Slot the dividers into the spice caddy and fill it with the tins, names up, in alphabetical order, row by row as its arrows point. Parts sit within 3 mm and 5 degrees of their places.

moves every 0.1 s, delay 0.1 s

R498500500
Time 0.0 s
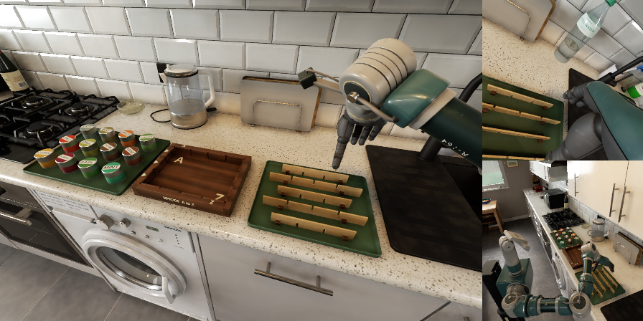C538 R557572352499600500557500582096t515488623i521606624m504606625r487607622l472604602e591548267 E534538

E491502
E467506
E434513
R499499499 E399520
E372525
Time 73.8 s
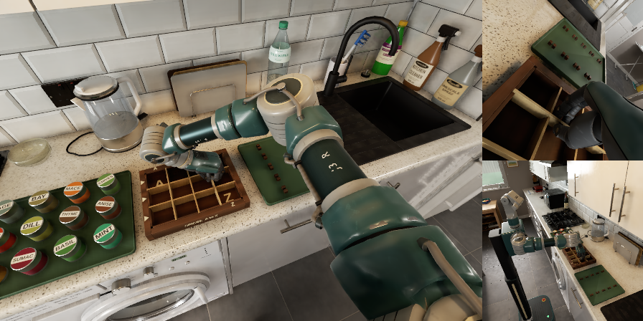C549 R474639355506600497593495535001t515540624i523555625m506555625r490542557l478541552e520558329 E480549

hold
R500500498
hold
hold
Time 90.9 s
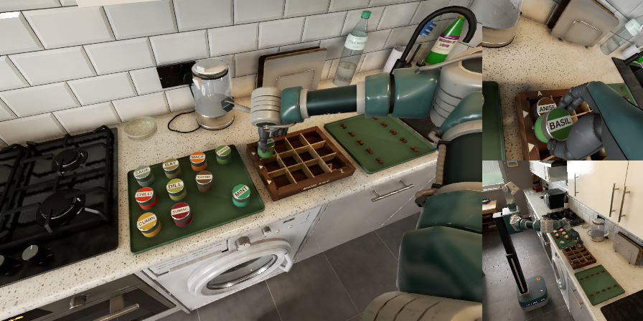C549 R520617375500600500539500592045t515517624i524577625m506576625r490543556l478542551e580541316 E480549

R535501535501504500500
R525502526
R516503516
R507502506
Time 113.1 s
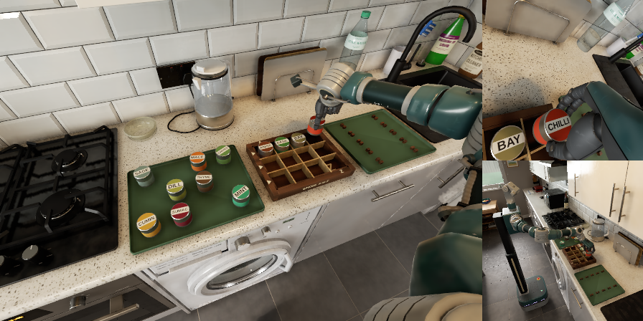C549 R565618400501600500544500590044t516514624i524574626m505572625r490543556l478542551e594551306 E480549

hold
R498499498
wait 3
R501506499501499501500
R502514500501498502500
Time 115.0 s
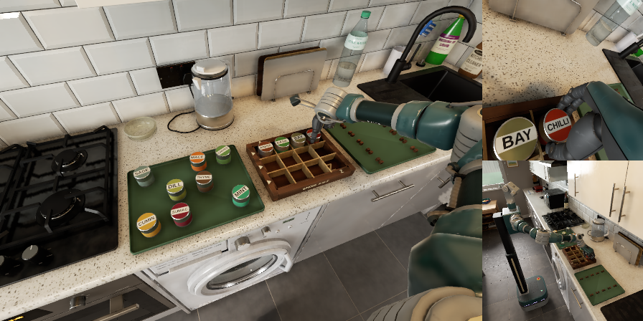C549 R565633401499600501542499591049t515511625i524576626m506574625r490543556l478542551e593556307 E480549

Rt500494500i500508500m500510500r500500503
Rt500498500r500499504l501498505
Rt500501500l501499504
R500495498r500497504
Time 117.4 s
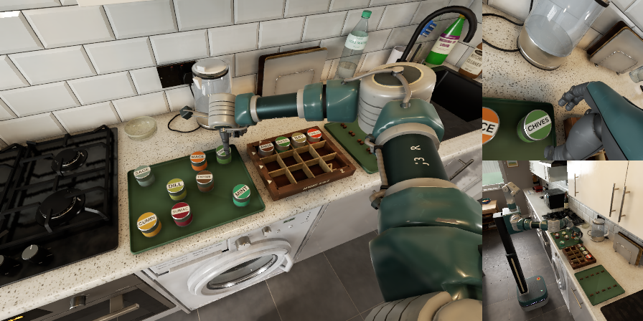C549 R487624380500600500517500599066t515506625i524587626m506587625r490540566l479539559e559552327 E480549

R493501497
hold
hold
hold
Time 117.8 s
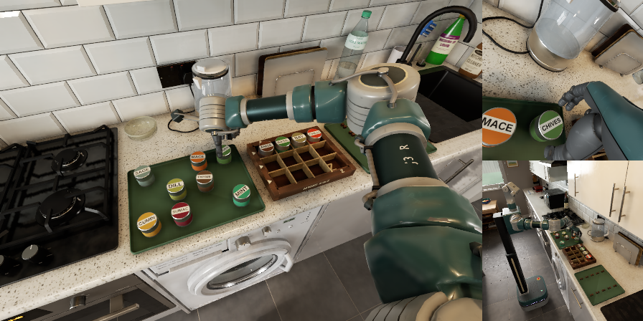C549 R483625379500600500516500599066t515506625i524587626m506587625r490540566l479539559e555552328 E480549

R500507500
R499515501t500502500i500499500m500497500
R499519501t500505500i500496500m500495500
R499517500m500495500
R500510499t500504500i500496500m500495500
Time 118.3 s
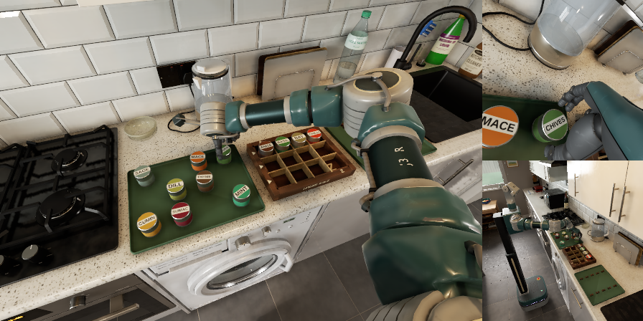C549 R483631380500600500516500599060t515509625i524584626m506584625r490540566l479539559e554556328 E480549

R500504498t500504500i500496500m500495500
Rt500504500i500496500m500495500
Rt500504500i500495500m500495500
Rt500504500i500495500m500501500
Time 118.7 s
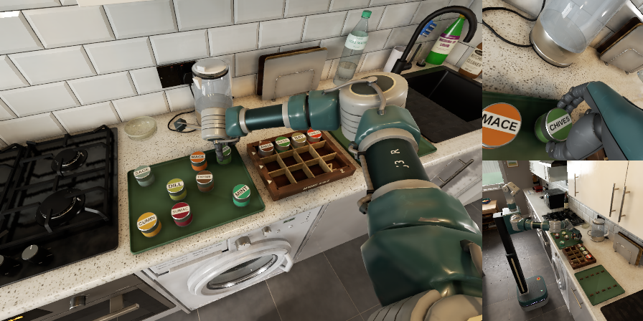C549 R483633380500600500516500599051t515514625i524580626m506579625r490540566l479539559e554556328 E480549

Rt500499500i500494500
Rt500503499i500498499m500497499
Rt500510499i499495499m500493499r500501498l500501499
Rt501518497i499493498m500491498r500500497l501500497
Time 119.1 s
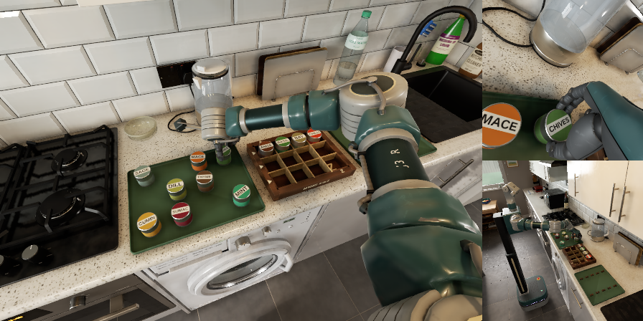C549 R483633380500600500516500599049t515514624i524576626m506578625r490540566l479539559e554556328 E480549

Rt501518497i499492499m500492498r500500497l501500497
Rt502518497i499491499m500491498r500500497l501501497
Rr500500497l501500498
R500498499r500500497l500500498
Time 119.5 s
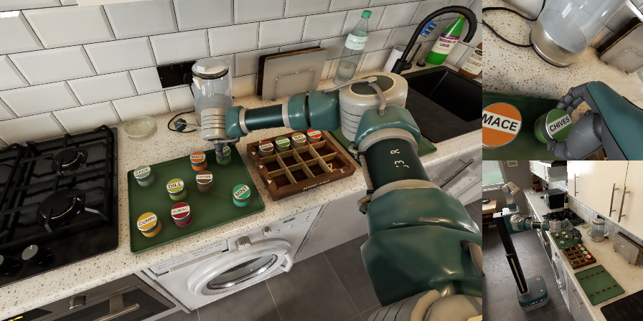C549 R483633380500600500516500599045t515516624i524576625m506576625r490540563l479539556e554556328 E480549

R499491499r500500497l500500498
R499483499
R499472498t501518497r500501497l500501498
R502467498500501500500
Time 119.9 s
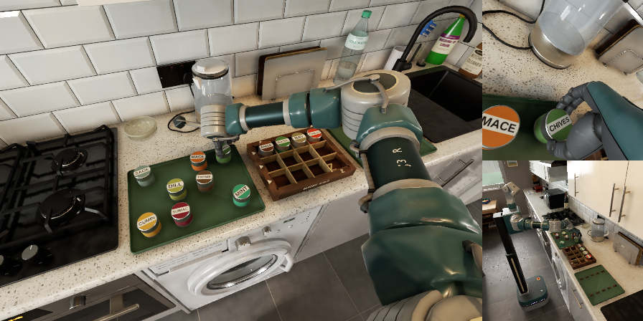C549 R483630380500600500516500599045t516516624i524576626m506576625r491540559l479540553e554555328 E480549

R511467496500504500500
R523475493500507500500r499501499l500501499
R538485489500511500500
R549491487500515500500
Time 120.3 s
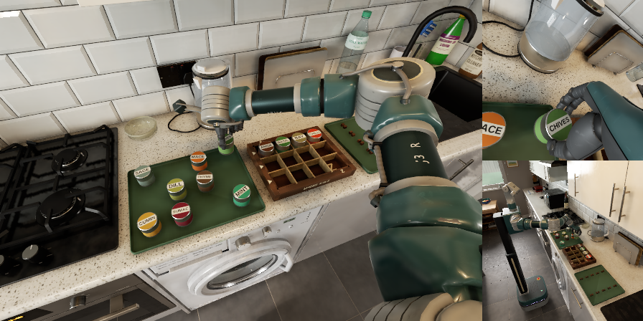C549 R490617378500600500523500597045t515516624i524576626m506576625r490541557l478541551e563549325 E480549

R556496485500517499500r500501499
R556498484500517499500
R552501485499516499500e533500483
R546502487499514500500e529498483
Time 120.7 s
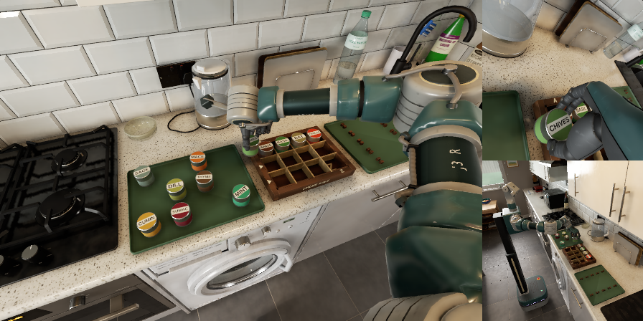C549 R509616374500600501542499591045t515516624i524576626m506576625r490542556l478541551e574548321 E480549

R533503490500509500500e522499486
R521504493500505499500e516503490
R509501496
hold
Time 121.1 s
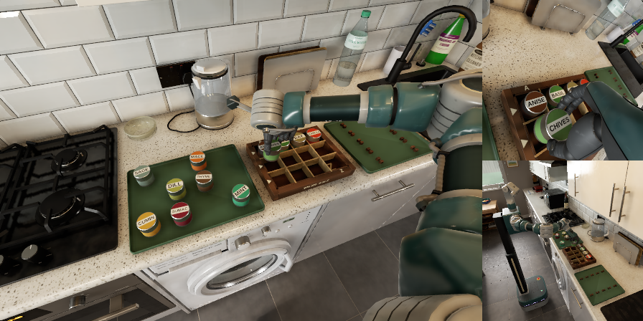C549 R523617370500600501554500584045t515516624i524576626m506576625r490542556l478541551e584548315 E480549

hold
R501506499500499500500
R502514499499499500500
R503523498499499500500
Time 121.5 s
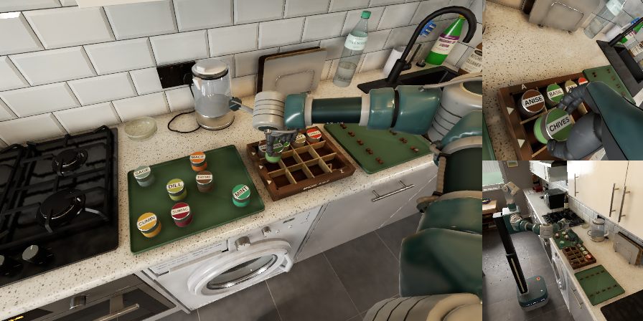C549 R524618370500600500554500584045t515516624i524576626m506576625r490542556l478541551e584549315 E480549

R501527499
R501526498
R499522499
R499514498
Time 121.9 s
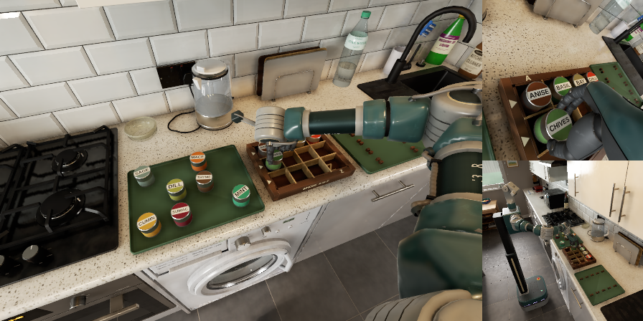C549 R525629370500600499554501584045t515516624i524576626m506576625r490542556l478541551e584553315 E480549

R499508498t501513498i499493499m500493498
Rt500505500i500498500m500498500
R500499499t500499500i500501500m500501500
Rt500499500i500501500m500501500
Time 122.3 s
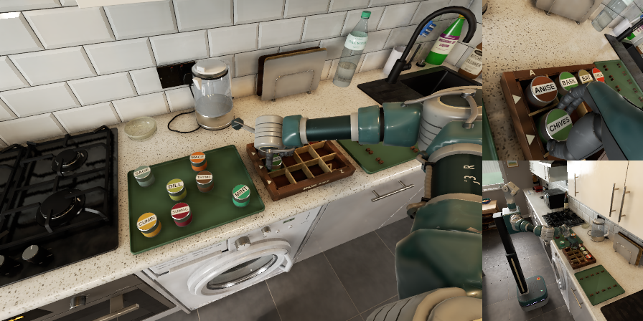C549 R525633370500600499554500584047t515515624i524577626m506576625r490542556l478541551e583555316 E480549

Rt500499500i500502500m500502500
Rt500498500i500503500m500503500
Rt500495500i500506500m500506500r500499501l500499501
Rt500494500i500506500m500506500r500497503l501498503
Rt500497500r500499506l500498505
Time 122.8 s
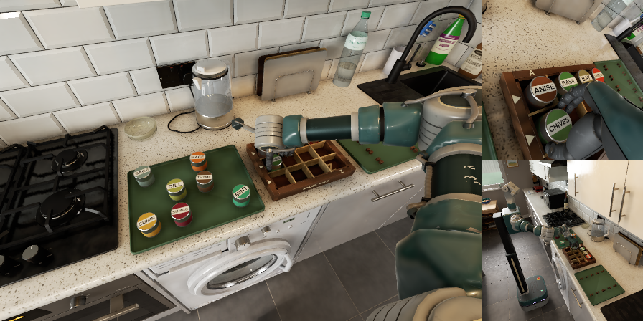C549 R525633370500600499554501584057t515510624i524582626m506582625r490541557l478541552e583555316 E480549

Rr500499505
R499495499l500500502
R499488499r500500502l501500502
R497482497r500500502
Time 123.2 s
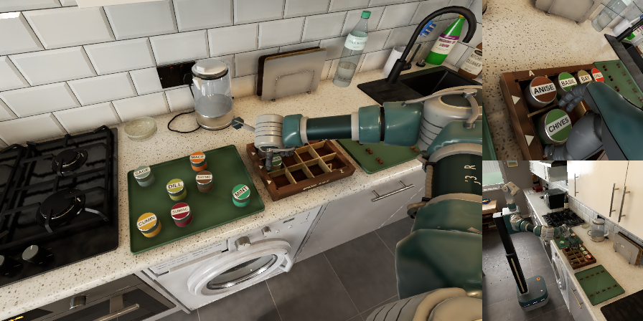C549 R525632370500600499554501584061t515508624i524585626m506584625r490540562l478539556e583555316 E480549

R492481494r500500502
R482484488500499500500t500498500i499503500m500503500r500500502l500500502
R470488481r500500502
R460492475500498499500i500502500e475495515
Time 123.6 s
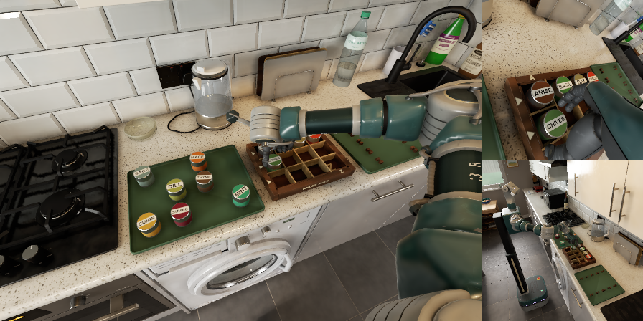C549 R521625367500600499553501585064t515508624i524586626m506586625r490540565l479539559e582553316 E480549

R453496472500497499500e467496518
R451498470500497500500
R451500469500497500500
R452499469500497500500
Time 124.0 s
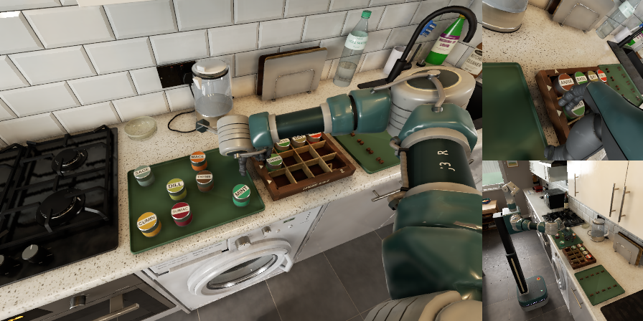C549 R503623356500600500550500587066t515507624i524587626m506587625r490540566l479539559e571551323 E480549

R452500469500497500500
R451500470500497500500
R451499470500496500500
R451500470500496500500
